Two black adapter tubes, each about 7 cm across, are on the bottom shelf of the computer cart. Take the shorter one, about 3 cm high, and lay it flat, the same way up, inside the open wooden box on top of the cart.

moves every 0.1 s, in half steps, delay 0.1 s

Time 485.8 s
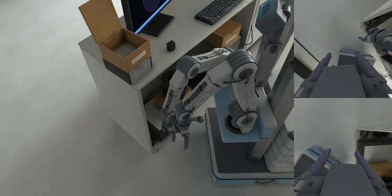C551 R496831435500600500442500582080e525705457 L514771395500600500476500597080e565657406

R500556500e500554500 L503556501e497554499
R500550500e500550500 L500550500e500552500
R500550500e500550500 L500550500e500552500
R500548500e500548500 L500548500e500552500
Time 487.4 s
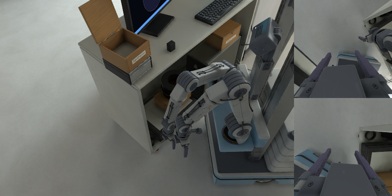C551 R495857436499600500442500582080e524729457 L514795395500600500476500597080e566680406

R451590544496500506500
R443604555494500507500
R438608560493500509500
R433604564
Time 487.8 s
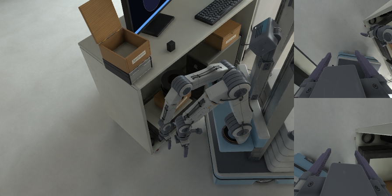C551 R486873444496600497442500582080e516743462 L514795395500600500476500597080e566680406

R429598565495500509500
R426586569
R426576573498500505500
R424562574
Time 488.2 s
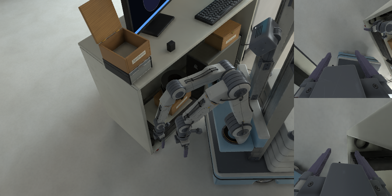C551 R474889456493600495442500582080e509759472 L514795395500600500476500597080e566680406

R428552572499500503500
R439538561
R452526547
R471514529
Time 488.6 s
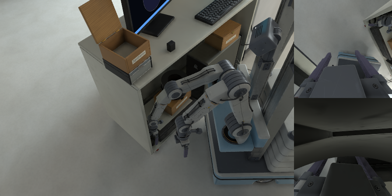C551 R463896467492599494442500582080e506771481 L514795395500600500476500597080e566680406

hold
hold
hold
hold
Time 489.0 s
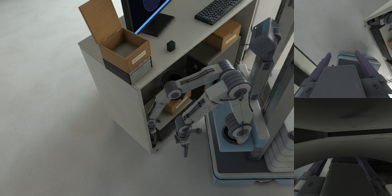C551 R461897468492599494442500582080e506773482 L514795395500600500476500597080e566680406

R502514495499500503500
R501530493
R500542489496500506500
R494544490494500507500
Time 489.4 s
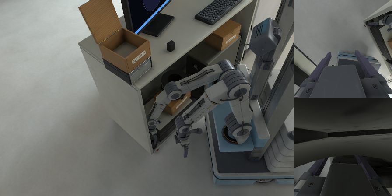C551 R461901467490599493442500582080e507776482 L514795395500600500476500597080e566680406

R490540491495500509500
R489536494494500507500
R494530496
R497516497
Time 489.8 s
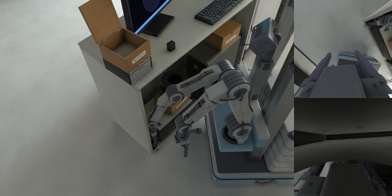C551 R460907466487599490442501582080e509784483 L514795395500600500476500597080e566680406

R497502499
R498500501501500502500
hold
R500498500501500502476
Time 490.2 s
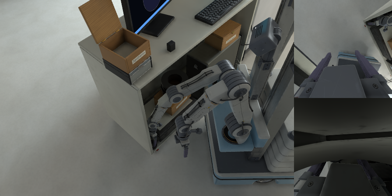C551 R460907466486598490442500582080e509784483 L514795395500600500476500597080e566680406

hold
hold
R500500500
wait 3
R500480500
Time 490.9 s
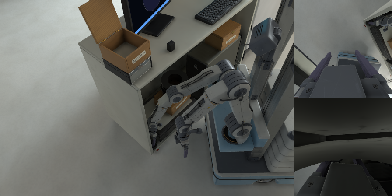C551 R460907466485598490442500582056e509784483 L514795395500600500476500597080e566680406

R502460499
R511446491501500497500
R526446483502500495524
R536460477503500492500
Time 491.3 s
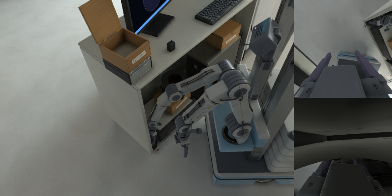C551 R461901465486599490442500582056e507775481 L514795395500600500476500597080e566680406

R538474476505500491500
R528490484
hold
hold
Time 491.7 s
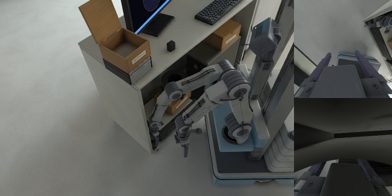C551 R466897462490599493442500582080e507770478 L514795395500600500476500597080e566680406

hold
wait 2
R497514499499500503500
R492528497496500506500
R490542496495500509500
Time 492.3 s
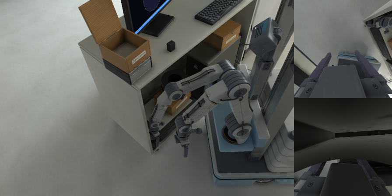C551 R466898462489599492442500582080e508772478 L514795395500600500476500597080e566680406

R487544494493502509500
R490542496495500509500
R490538496494500507500
R492524497
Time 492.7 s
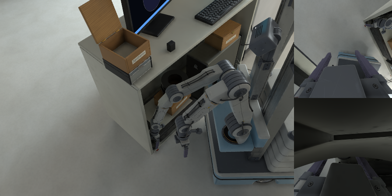C551 R464905461485598489442500582080e509780479 L514795395500600500476500597080e566680406

hold
hold
hold
R500500500
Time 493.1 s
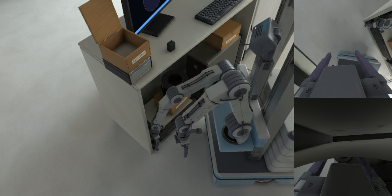C551 R464907461483598488442500582080e509782479 L514795395500600500476500597080e566680406

R500500500500500500476
hold
hold
hold
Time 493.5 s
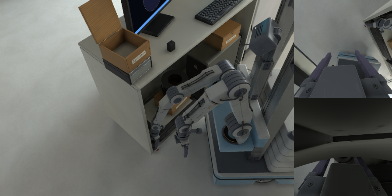C551 R464908461483598488442500582066e509782479 L514795395500600500476500597080e566680406

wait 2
R505480502
R513458501502500499500
R531438485503500497500
R552432464503500492500
R574440438504500490500
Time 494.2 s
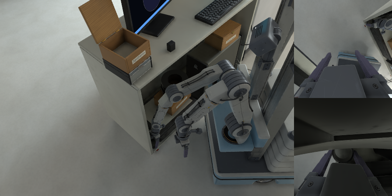C551 R467901459484598489442500582066e508771476 L514795395500600500476500597080e566680406

R586448420506500489500
R592452411506500489500
R590446412505500491500
R582430420504500494500
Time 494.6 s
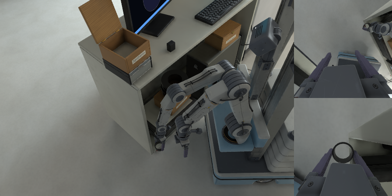C551 R481892447490599492442501582066e513759463 L514795395500600500476500597080e566680406

R573414430
R556394445502500499500
R540380460501500502500
R523368476498500505500
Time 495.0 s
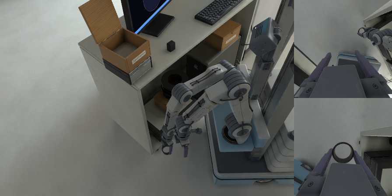C551 R492877435491599493442500582066e521743455 L514795395500600500476500597080e566680406

R510364487496500506500
R503362497495500509500
R499362498493500509500
R500360500493500509500
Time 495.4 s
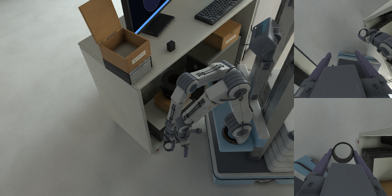C551 R494854433487599491442500582066e528722458 L514795395500600500476500597080e566680406

R500360500494500507500
R500362500
R500362500
R500362500
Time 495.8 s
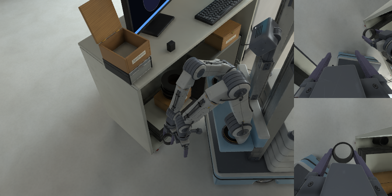C551 R494830433483598488442500582066e537704466 L514795395500600500476500597080e566680406

R503362501
R503362501
R501362502
R501362502
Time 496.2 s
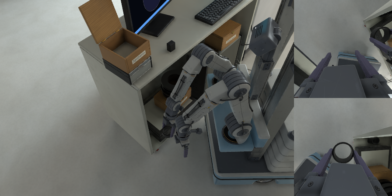C551 R495804433483598488442500582066e548692474 L514795395500600500476500597080e566680406

R501362502
R503362501
R503362501
R502360499
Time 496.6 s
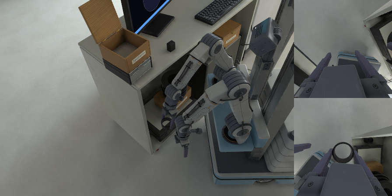C551 R495784433483598488442500582066e558685481 L514795395500600500476500597080e566680406

R500362500
R500362500
R501364502
R501370502
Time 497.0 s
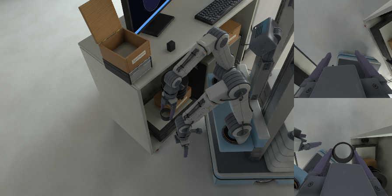C551 R495760433483598488442500582066e563683485 L514795395500600500476500597080e566680406

R503380501
R503406501
R502430499
R500460500
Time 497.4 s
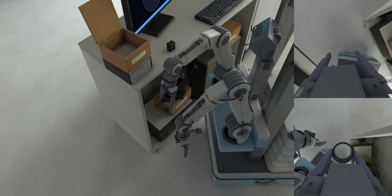C551 R495741434483598488442500582066e564682486 L514795395500600500476500597080e566680406

hold
hold
hold
hold
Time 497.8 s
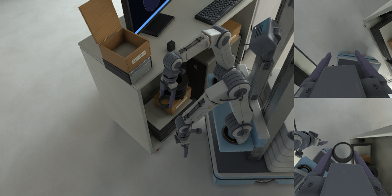C551 R495737433483598488442500582066e564682486 L514795395500600500476500597080e566680406

R500498500 L500498500
R500492500e503492501 L500492500e500494500
R500484500e503484501 L500484500e500484500
R500472500e503472501 L500472500e497472499
R500464500e503462501 L500464500e497462499
R500452500e503452501 L500454500e497454499
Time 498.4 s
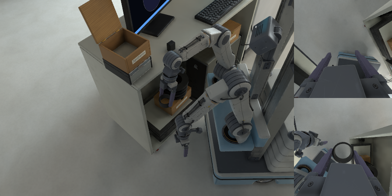C551 R495734433483598488442500582066e564678486 L514792395500600500476500597080e566676406

R500444500e502448499 L500444500e500448500
R500434500e500446500 L500436500e507444501
R500436500e500446500 L500436500e507444501
R500438500e500446500 L503438501e504446500
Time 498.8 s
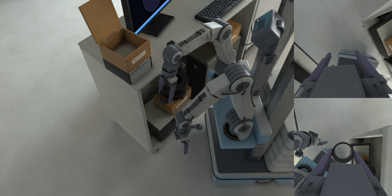C551 R495725433483598488442500582066e564670486 L514782395500600500476500597080e567667407

R500444500e502446499 L503444501e500446500
R500444500e503446501 L500444500e500446500
R500446500e503446501 L500446500e498446501
R500444500e503446501 L500444500e500446500
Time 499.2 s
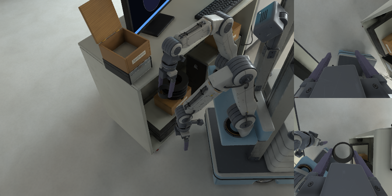C551 R495715434483598488442500582066e564660486 L514772395500600500476500597080e567657407

R500446500e503446501 L500446500e497446499
R500444500e502446499 L500446500e498446501
R500446500e503446501 L500448500e497446499
R500444500e502446499 L500446500e500446500
